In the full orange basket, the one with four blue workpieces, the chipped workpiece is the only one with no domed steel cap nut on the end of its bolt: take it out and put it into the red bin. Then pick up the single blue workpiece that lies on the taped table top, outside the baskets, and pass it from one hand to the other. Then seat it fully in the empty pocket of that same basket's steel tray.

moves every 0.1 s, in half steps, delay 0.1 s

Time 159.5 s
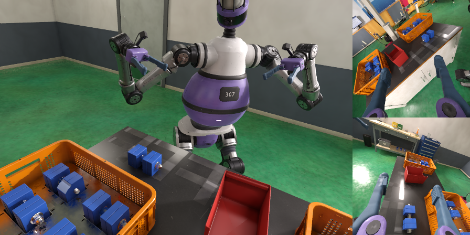C529 R487557446574530439438495422100e449612516 L610564460428546448450517585100e690604511

hold
R500506500 L500506500
R500518500e500518500 L500518500e500518500
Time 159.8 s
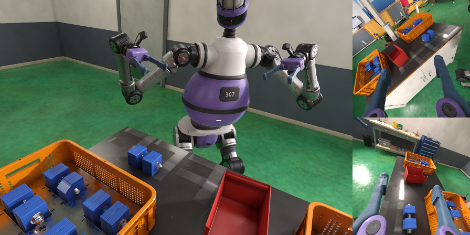C529 R487557446574530439437495422100e449612516 L610564460428546448450517585100e690604511

R500536500e500534500 L500536500e500536500
R499548498e503546501 L500548500e501546502
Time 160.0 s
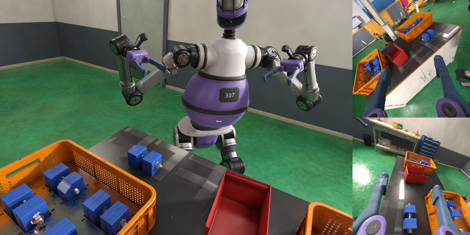C529 R487561446573530439438495422100e449616516 L610568460428546448450517585100e691608511

R500548500e505548503 L500548500e500546506
R501542502e503542501 L500542500e501542502
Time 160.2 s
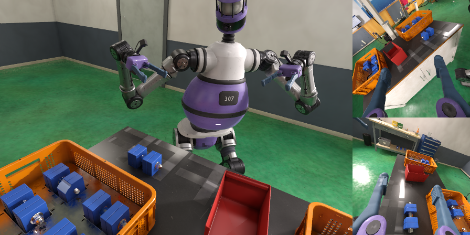C529 R487567446574529439437495422100e450621517 L610574460428546448450517585100e691614512

R500538500e498538501 L500538500e500538500
R500536500e497536499 L500536500e501536496
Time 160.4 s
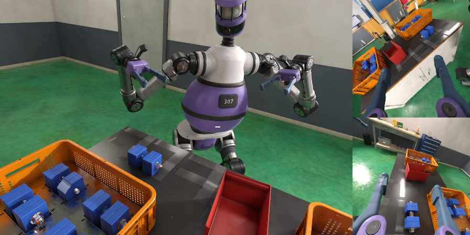C529 R487570446573530439437495422100e450624517 L610577460428546448450517585100e691616512

R500524500e492528494 L500524500e499528490
hold
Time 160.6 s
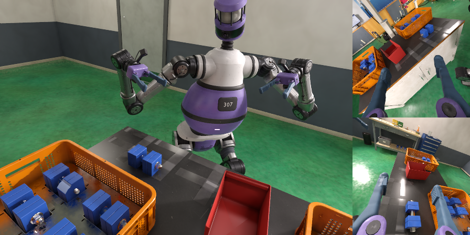C529 R487574446574530439438495422100e449629516 L610581460428546448450517585100e691621511

hold
R500500500
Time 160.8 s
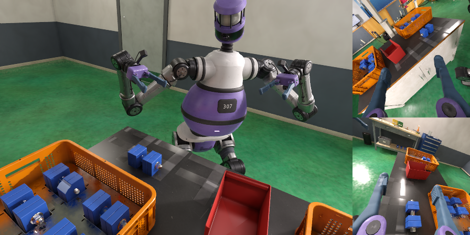C529 R487574446574530439437495422100e449629516 L610581460428546448450517585100e690622511

hold
hold
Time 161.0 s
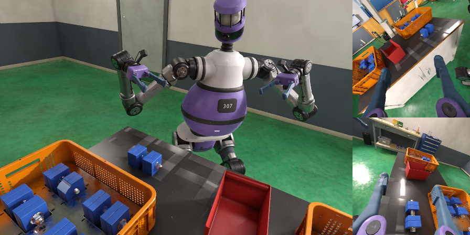C529 R487574446573530439437495422100e449629516 L610581460428546448450517585100e690621511

hold
R496502493502502499500
R492504480505504496500e501498489
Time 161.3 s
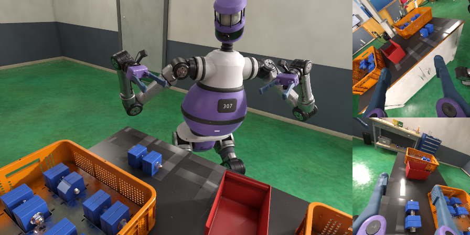C529 R487574446573530439437495422100e449629516 L610581460428546448450517585100e690621511

R485508465511506495500e504498478
R480512450515510493500e503496470
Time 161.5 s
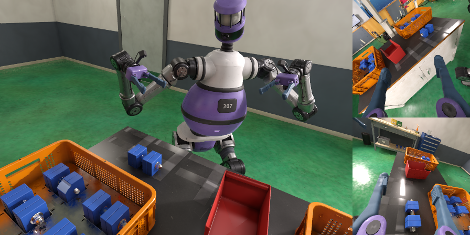C529 R486575444573530438436497423100e449629515 L610581461428546448450517585100e690622511

R474518435519514492500e503494463
R469524422524518490500e505490455
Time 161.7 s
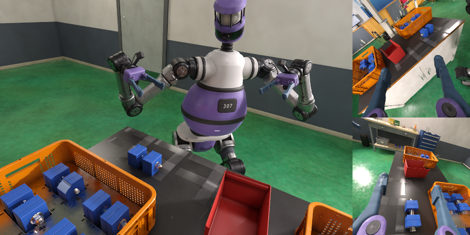C529 R484576438572532438434503425100e449628512 L610581460428546448450517585100e690621511

R468532409529520491500e506484450
R467540401532524494500e506480446
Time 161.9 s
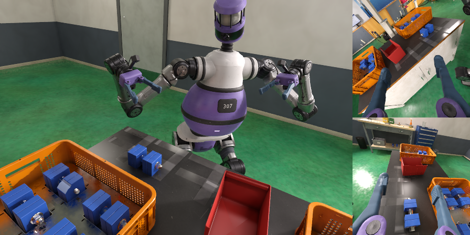C529 R480579427568536436428515432100e450626504 L610581460428546448450517585100e690621511

R464548398537528497500e508476443
R460554397539532498500e506470444
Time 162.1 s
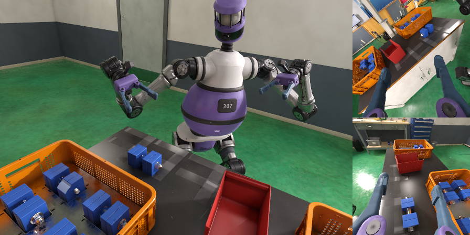C529 R476584416563543436423525441100e451623497 L610581461428546448450517585100e690621511

R457558400540536502500e506464444
R451562408542538506500e506462446
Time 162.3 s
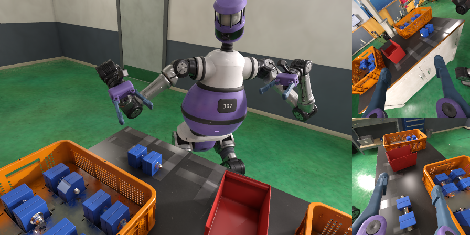C529 R471590404556553436417533455100e451619491 L610581460428546448450517585100e690621511

R442562422541542510500e504458451
R432560435540546515500e503454455
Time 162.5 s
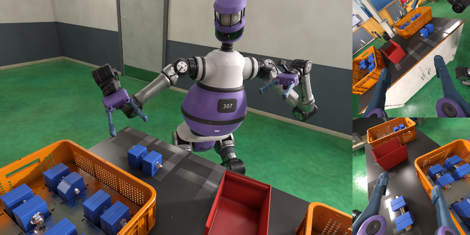C529 R468596397549562438413537468100e452617488 L610581460428546448450517585100e690621511

R424554450539546517500e503454461
R416546465536546520500e500452466
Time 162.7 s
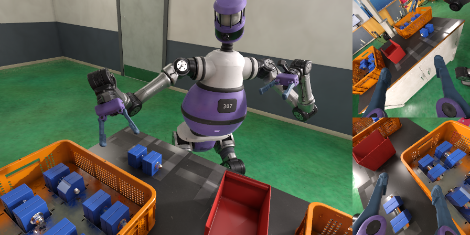C529 R460602389535574442407535489100e452612483 L610581460428546448450517585100e690621511

R412538479532546522500
R412528492527546521500
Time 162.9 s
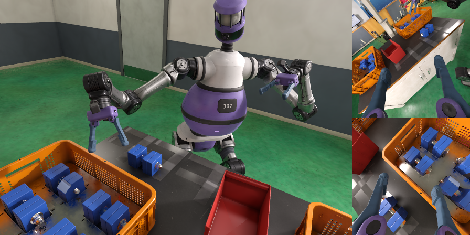C529 R451608385520583449405529509100e452606479 L610581460428546448450517585100e690622511

R415520501524542522500
R421512510519536521500
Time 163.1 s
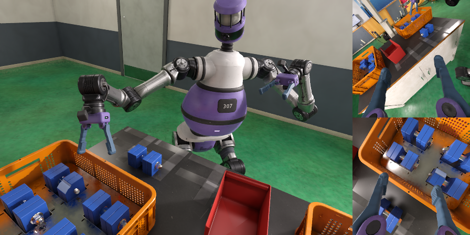C529 R442611384506590456406520528100e452602476 L610581460428546448450517585100e690622511

R431506513514530517500
R446502515510524514500
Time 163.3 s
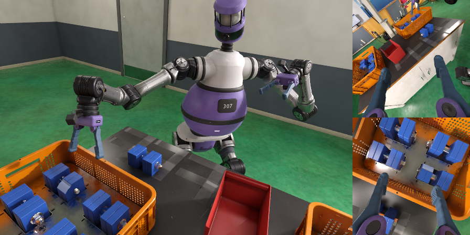C529 R433613385493593464410510542100e452598475 L610581460428546448450517585100e690622511

R464502511507518510500e494482500
R481500506504510507500
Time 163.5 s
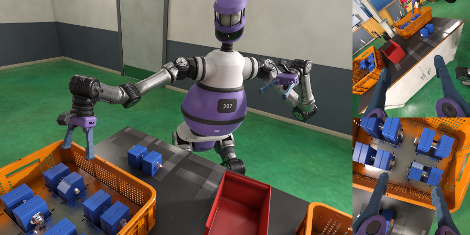C529 R427613387485594469414503551100e452596474 L610581460428546448450517585100e690622511

R492500502
hold
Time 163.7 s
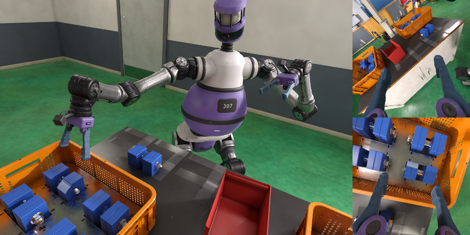C529 R424613387482594471416500554100e452595474 L610581460428546448450517585100e690621511

hold
hold
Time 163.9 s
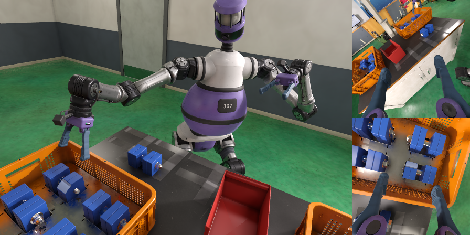C529 R424613388481594471416500554100e452595474 L610581460428546448450517585100e690621511

R499504498500500500462
R499510496
R498520494e494496502
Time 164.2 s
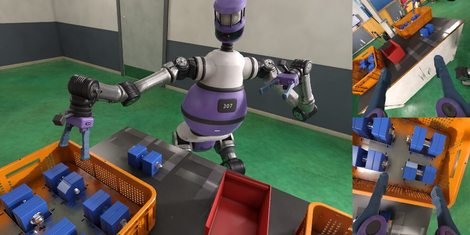C529 R424613387481594471416500554100e452595474 L610581460428546448450517585100e690621511

R496528493e494498506
R493536492
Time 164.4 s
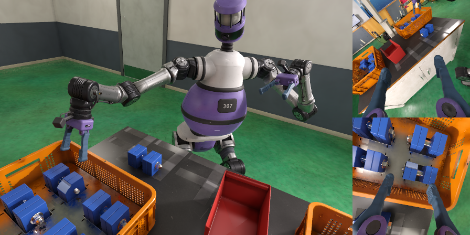C529 R423616387481594471416500554062e451594475 L610581460428546448450517585100e690622511

R493544490
R492550488
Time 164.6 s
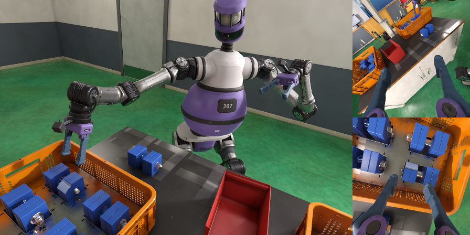C529 R423619386481594471416500554062e451595475 L610581461428546448450517585100e690621511

R492550488
R492546488
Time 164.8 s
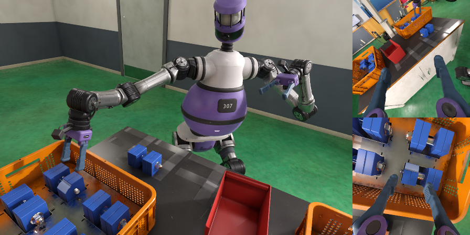C529 R422625385481594471416500554062e452596475 L610581460428546448450517585100e690622511

R492544488500500500500
R493538490
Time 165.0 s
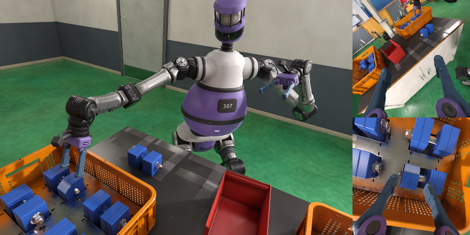C529 R421631383481594471416500554062e454598473 L610581460428546448450517585100e690622511

R495532491500500500500
R496524493
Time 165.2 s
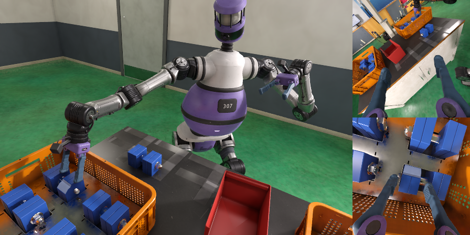C529 R420635382481594472416500554062e454598473 L610581460428546448450517585100e690622511

R496518495
R497512497
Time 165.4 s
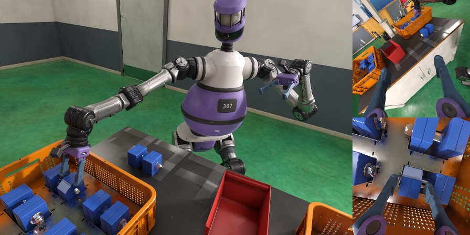C529 R420638381482594472416500554062e455598472 L610581460428546448450517585100e690622511

R499506498
R499502498
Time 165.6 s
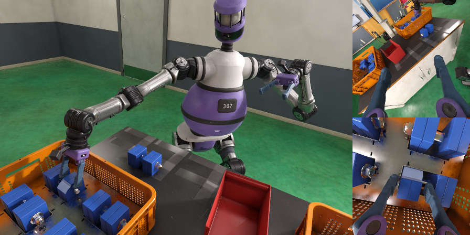C529 R419639381482594472416500554062e456599471 L610581460428546448450517585100e690622511

hold
R500500500500500500460
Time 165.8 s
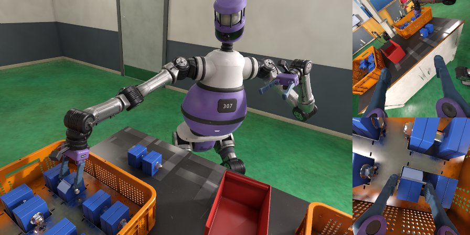C529 R419639381481594471416500554062e456599471 L610581460428546448450517585100e690622511

R502500499500500500460
R500500500500500500460
R500500500500500500460
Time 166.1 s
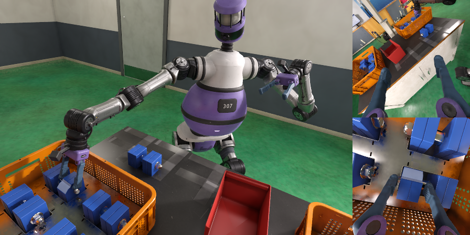C529 R419639381481594471416500554059e456599471 L610581460428546448450517585100e690622511

R500500500500500500490
R500500500500500500490
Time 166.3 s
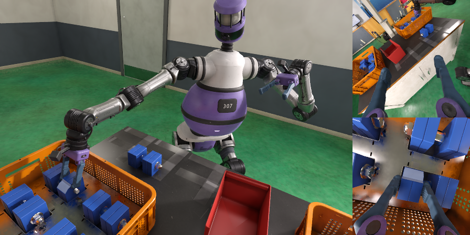C529 R419639381481594471416500554047e456599471 L610581460428546448450517585100e690622511

R500500500500500500490
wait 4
R500496500
R500488500
R501474502
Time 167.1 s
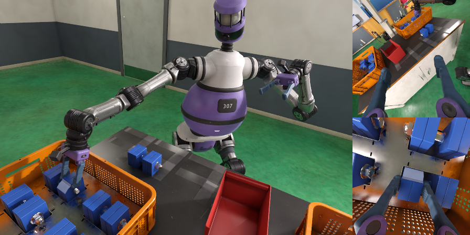C529 R419639381482594471416500554047e456599471 L610581460428546448450517585100e690622511

R501456502
R502436506
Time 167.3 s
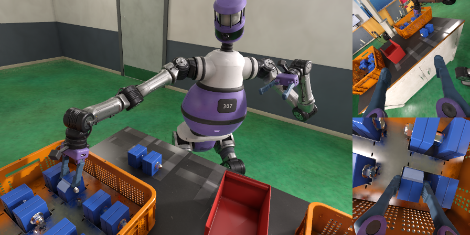C529 R420636381482594471416501554047e455597471 L610581460428546448450517585100e690621511

R505420509
R508408512
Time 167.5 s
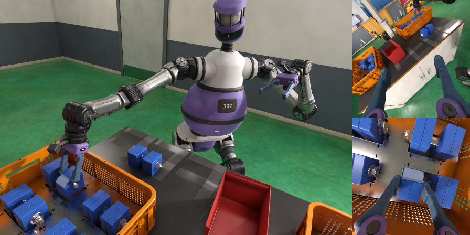C529 R420631381482594471416501554047e455596471 L610581460428546448450517585100e690621511

R510402512
R518404511500496500500
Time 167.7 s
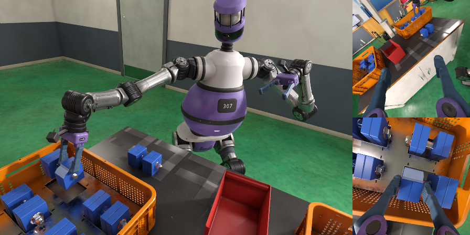C529 R421621382482594471416500554047e454593471 L610581460428546448450517585100e690621511

R531414507500492500500
R551434501501486502500
